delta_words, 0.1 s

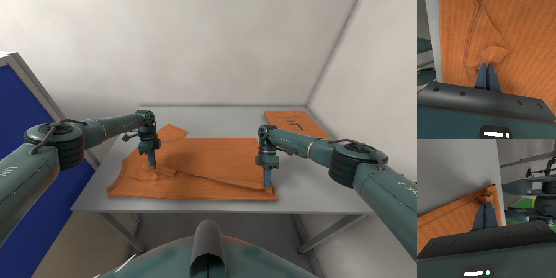R 237 552 340, 0 77 -64, 0 -64 -77, 4. L -251 540 440, -1 96 -28, -1 28 96, 3. Base. Head 0 42. Camera 587, 0 67 74, 100 0 0

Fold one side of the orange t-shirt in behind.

R up 2 near 2 tipaway 0 close 3 L up 11 near 6 tipnear 3 close 3 B500500500
